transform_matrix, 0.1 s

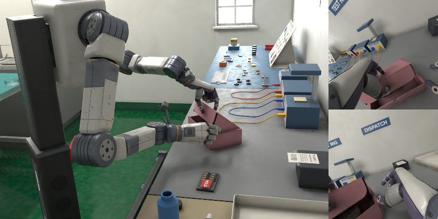R 429 -257 93, 89 16 -42, 31 -89 34, 18, tips 15 24 124, 15 69 126, 6 44 74, -10 40 66, -22 40 59. L 501 -140 130, 6 -15 -99, -96 25 -9, 24, tips 15 -21 124, 15 -75 126, 6 -43 74, -10 -40 66, -21 -39 59. Base. Camera -353 -1232 657, 48 81 -35, 85 -53 -6
right matrix: 0.318 0.314 0.895 0.429 0.433 -0.888 0.158 -0.257 0.843 0.337 -0.418 0.093; gripper: 0.018; thumb: 0.015 0.024 0.124; index: 0.015 0.069 0.126; middle: 0.006 0.044 0.074; ring: -0.010 0.040 0.066; little: -0.022 0.040 0.059
left matrix: -0.261 -0.964 0.057 0.501 -0.956 0.250 -0.153 -0.140 0.133 -0.094 -0.987 0.130; gripper: 0.024; thumb: 0.015 -0.021 0.124; index: 0.015 -0.075 0.126; middle: 0.006 -0.043 0.074; ring: -0.010 -0.040 0.066; little: -0.021 -0.039 0.059
base: 0.000 0.000 0.000

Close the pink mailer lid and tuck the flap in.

right matrix: 0.380 0.314 0.870 0.416 0.513 -0.854 0.084 -0.305 0.769 0.415 -0.486 0.095; thumb: 0.016 0.024 0.124; little: -0.021 0.040 0.059
left matrix: -0.263 -0.956 0.131 0.497 -0.955 0.239 -0.176 -0.139 0.137 -0.171 -0.976 0.120; gripper: 0.009; thumb: 0.017 -0.025 0.123; index: 0.015 -0.073 0.125; middle: 0.007 -0.043 0.074; little: -0.021 -0.039 0.060
